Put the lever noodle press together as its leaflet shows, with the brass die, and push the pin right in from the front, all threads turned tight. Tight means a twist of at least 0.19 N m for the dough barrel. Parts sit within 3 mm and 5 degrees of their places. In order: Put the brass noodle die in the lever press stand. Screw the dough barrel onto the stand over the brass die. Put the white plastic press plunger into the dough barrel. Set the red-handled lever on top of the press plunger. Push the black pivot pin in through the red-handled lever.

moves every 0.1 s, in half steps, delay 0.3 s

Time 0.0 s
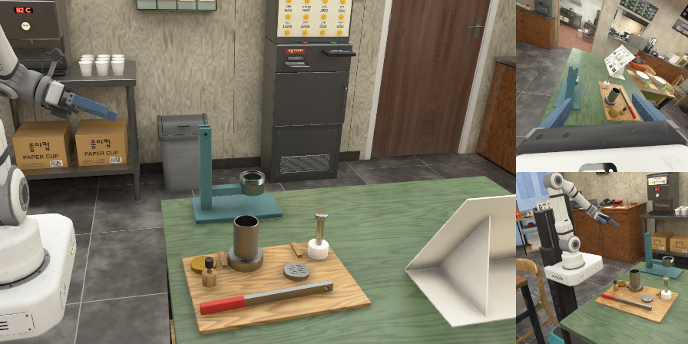C525 R423595521595532497511458410110e381517453

hold
R500496500
R500486500e500488500
R500474500e499472502
R500462500e499458502
R500452500e502456496
R500442500e502456490
R500446500e501456494
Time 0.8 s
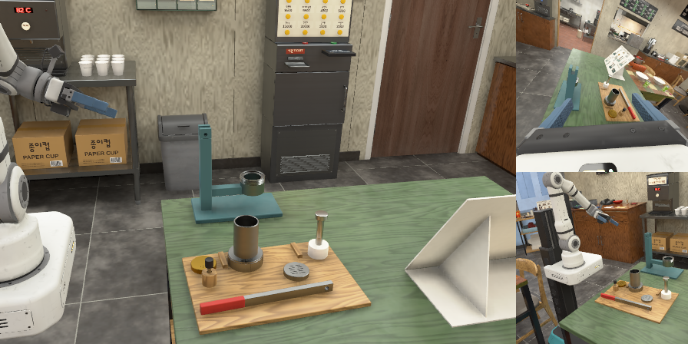C525 R423592521595532497511458410110e381514452

R500454500e501456498
R500458500e500456500
R500456500e500456500
R501454498e500456500
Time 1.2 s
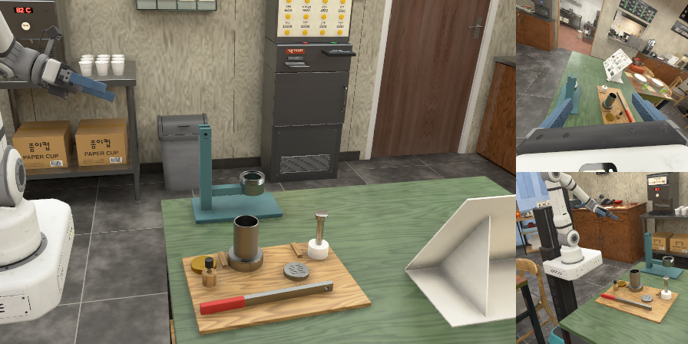C525 R423581521595532497511458410110e382506451

R500456500e500456500
R500460500e499456502
R500458500e499456502
R500456500e500456500
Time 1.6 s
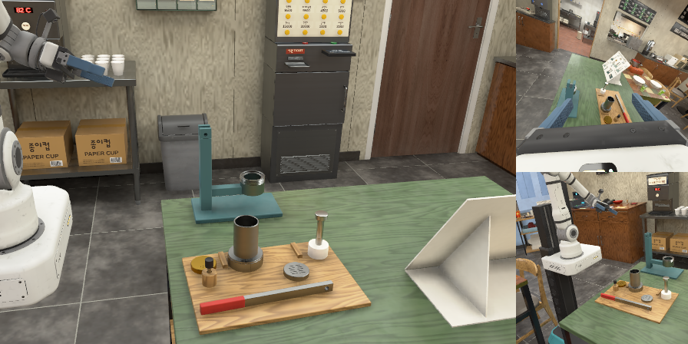C525 R423572521595532497511458410110e382497451

R500456500e500456500
R500458500e499456502
R500460500e498456504
R500466500e498456508
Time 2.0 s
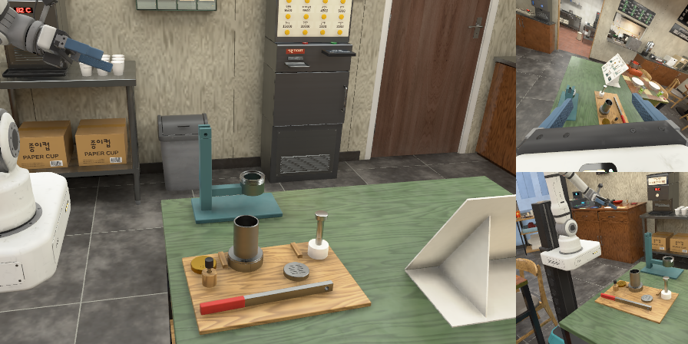C525 R423564521595532497511458410110e382488451

R500476500e498464510
hold
hold
hold
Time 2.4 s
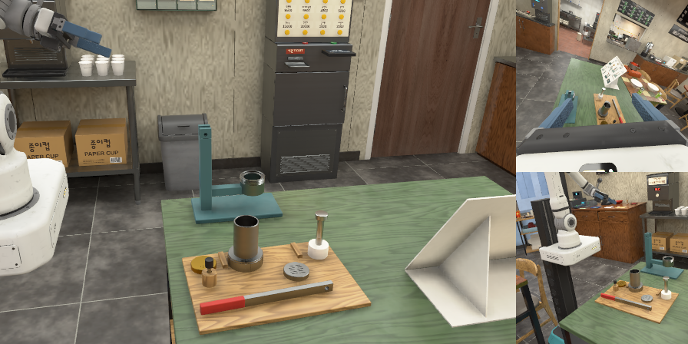C525 R423556521595532497511458410110e382479452

hold
hold
R506476501
R515460501502502501495
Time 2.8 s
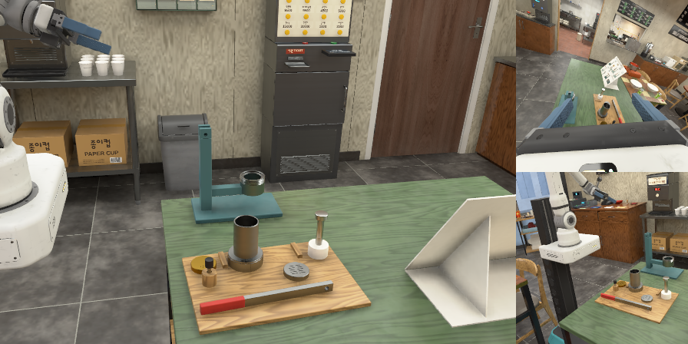C525 R423555521595532497511458410110e381477453

R544490501505508503500
R569540504509512504490
R583572510509514504500
R584576509509514504496
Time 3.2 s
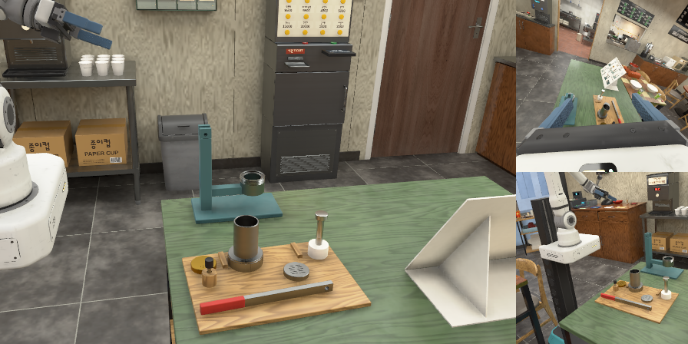C525 R424551521595532496511458410110e382477449

R584576504511516505500
R583578506511516505495
R584580509511514505500
R584578509511514505496
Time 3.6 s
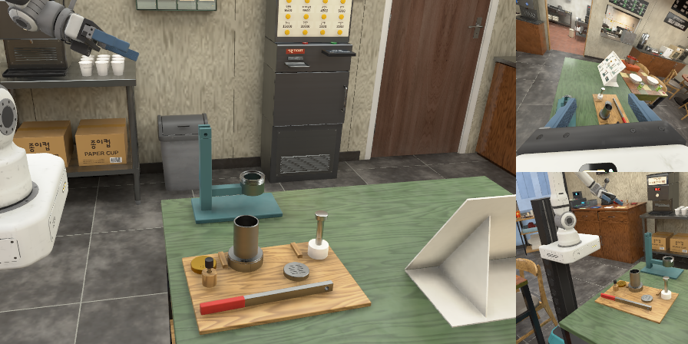C525 R439561522593535489503464407096e380476461

R582578503512514503500
R580582500511516505496
R573590495513516506500
R565594484513518506500
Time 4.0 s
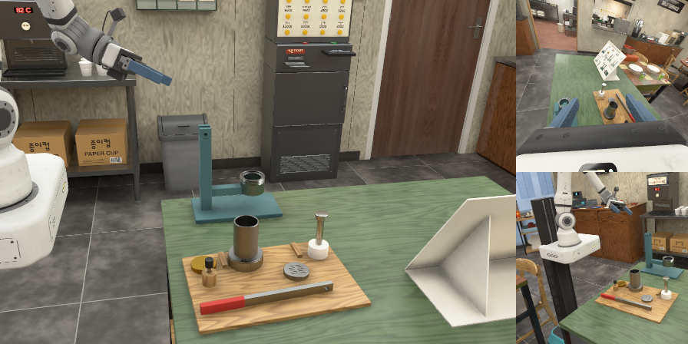C525 R456576523590539482493471404087e386479482

R552598469513518506500
R538600461514518507497
R522602448515520505500
R508600440514520507500
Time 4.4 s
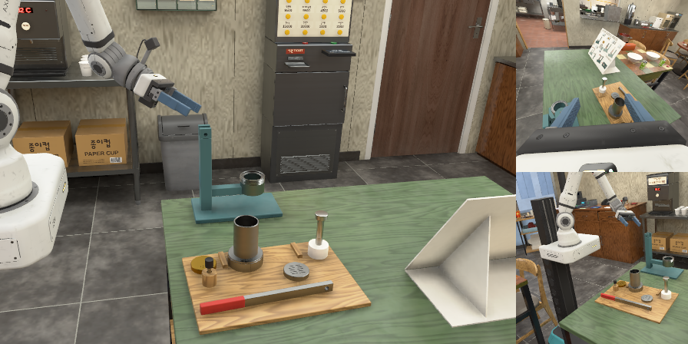C525 R471594522586544475483479404083e400486499

R497596432513518506500
R489592429513518506500
R485590429513518506500
R485590429513518506500
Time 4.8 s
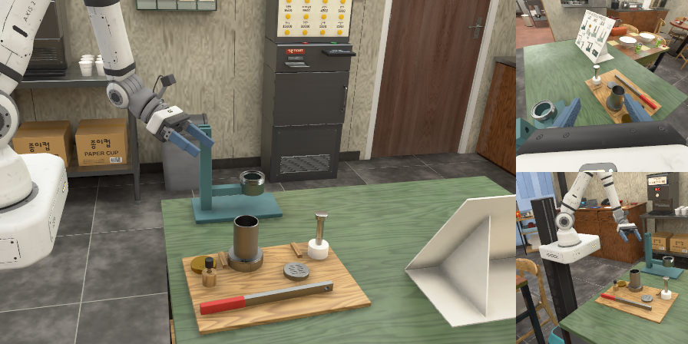C525 R477614513581550468470487405080e414496509

R483590428513518506500
R483588428513518506500
R487578439511516505500
R488562450509512504500
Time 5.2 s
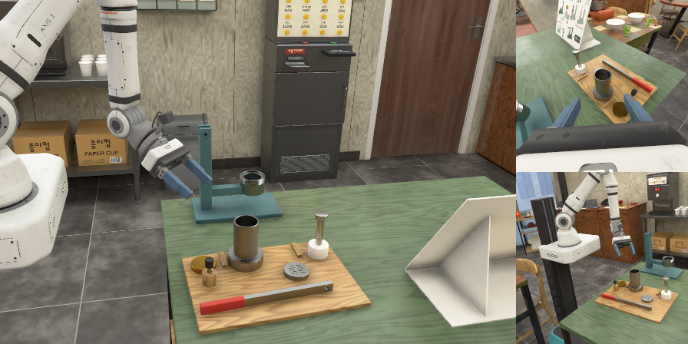C525 R475632498574556463459494409080e427507515

R493536472
R496512489
hold
hold
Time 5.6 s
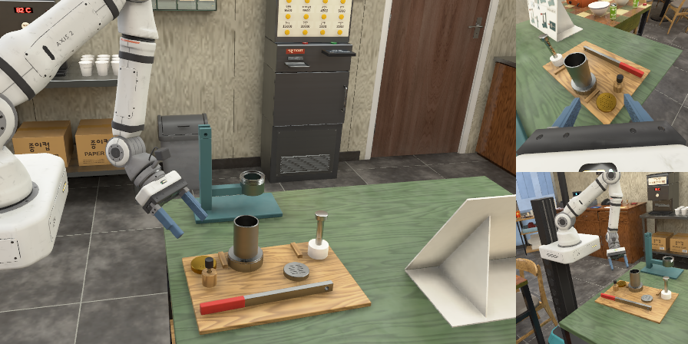C525 R472648486568561460449500414080e440521518

hold
R512520493499502502491
R526540486499502502490
R536558479
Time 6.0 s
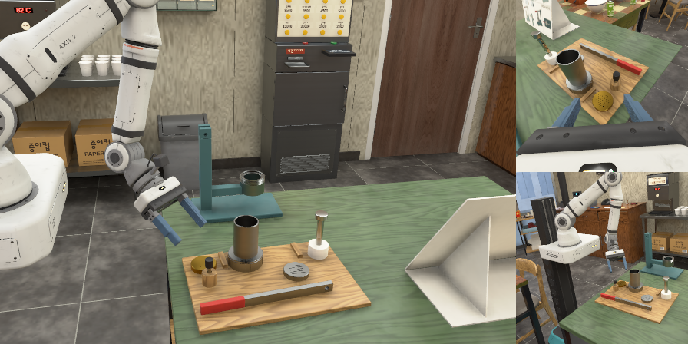C525 R471650484568561460449500414080e442522518

R536560479
R526556483
R516546490
R506526496
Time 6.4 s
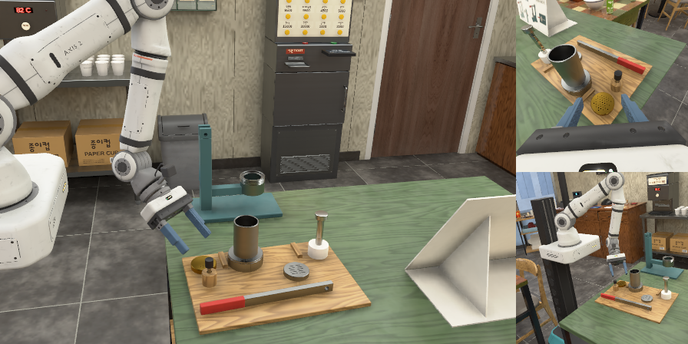C525 R476657482567562459448499415070e448529516

hold
R500500500
R500500500500500500460
R500500500500500500460
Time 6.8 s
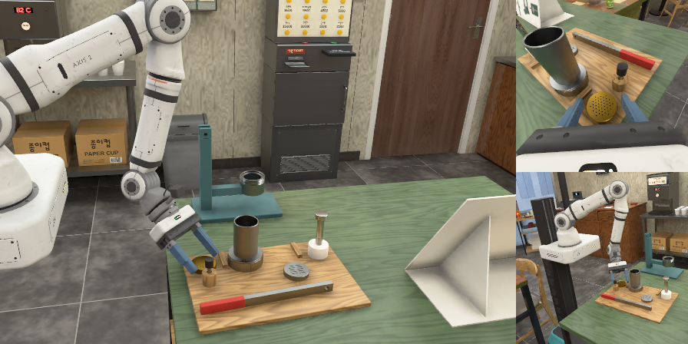C525 R480666480567562458448499415070e455539515

R499500502500500500460
R500500500500500500460
R500500500500500500460
R500500500500500500490
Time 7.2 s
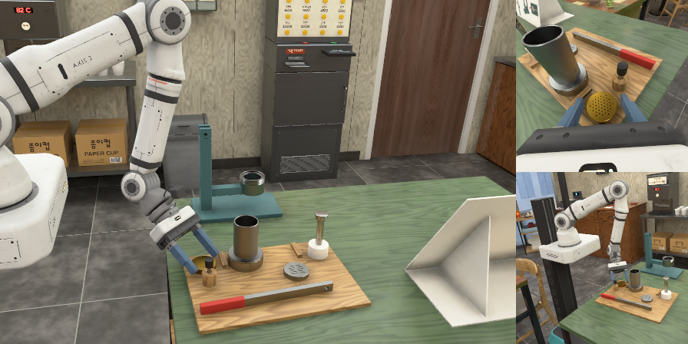C525 R480666480567562459448499415064e455539515

R500500500500500500490
R500500500500500500490
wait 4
R500474500
R500444500
R500414500
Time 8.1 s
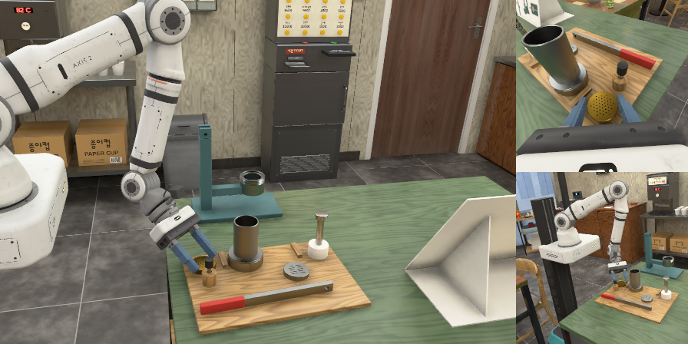C525 R480666480567562459448499415056e455539515

R500396500
R502388501
R502386501
R502388505
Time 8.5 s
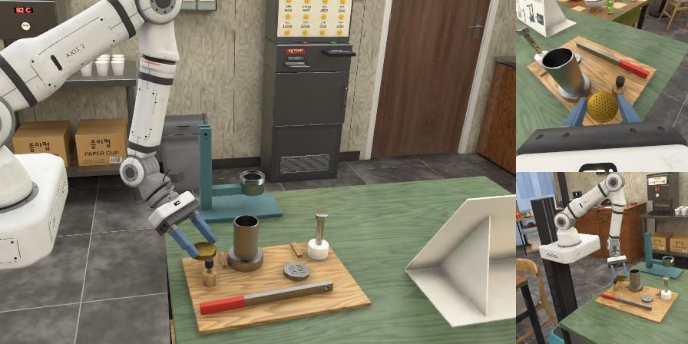C525 R480654480567562459448499415056e451529512

R504390515
R509394533500502500500
R514402551498504499500
R520418569499504497500
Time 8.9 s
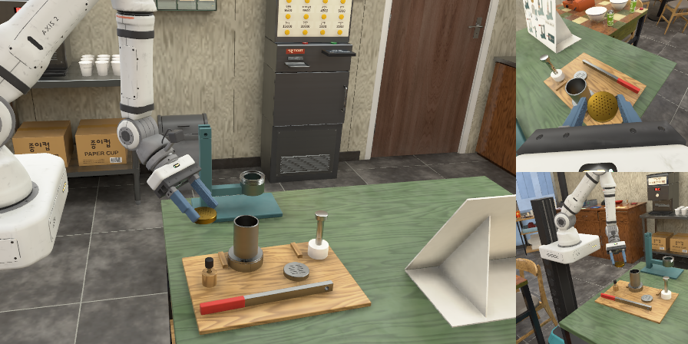C525 R480632481567562459448499415056e437505502

R523436584501504498500
R526454596500506500500
R527468603500506500500
R528478606500506500500
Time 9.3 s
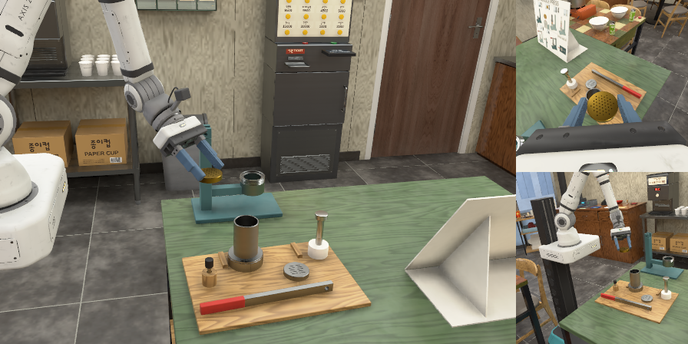C525 R483614492566562457446499416056e420492495

R528482606501506498500
R526484605501506498500
R526484605500506500500
R526486605500506500500
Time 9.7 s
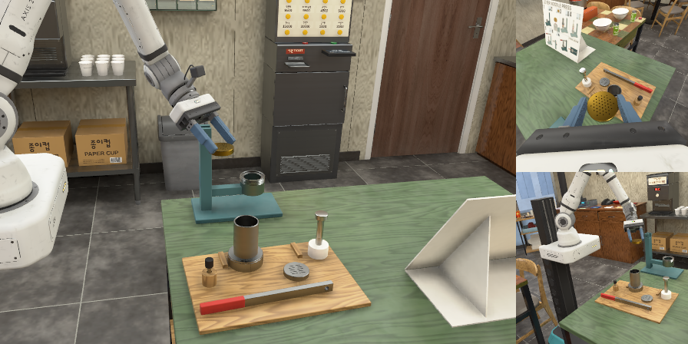C525 R488608512564562454442499419056e417493501

R526488605501506498500
R525496607499504497500
R521510605500506500500
R515532600500506500500
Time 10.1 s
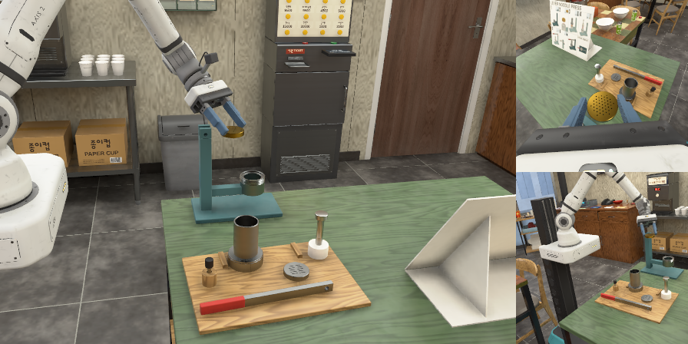C525 R493605534561562451438499421056e419499511

R509554588501506498500
R500574575501504498500
R495588562501504498500
R491594551500504500500
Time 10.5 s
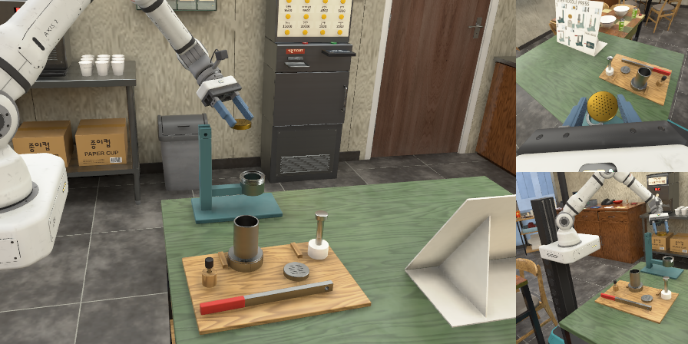C525 R497609555559562448435499424056e422511524

R489596546
R491584538500502500500
R491568529
R494538517
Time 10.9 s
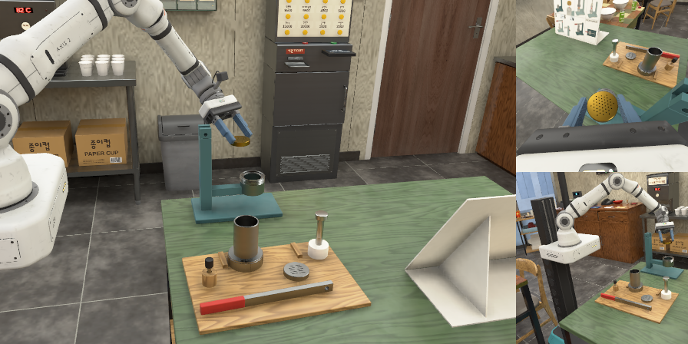C525 R496626567557562446432499427056e425529536

hold
hold
hold
hold
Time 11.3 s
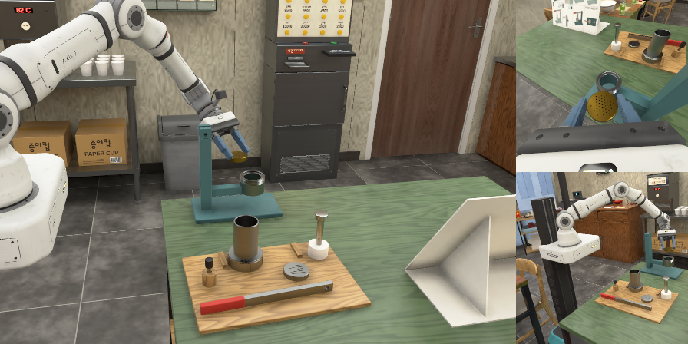C525 R495638572557561446432499427056e426542542

hold
R512500479
R526502459
R539504441
R541506437
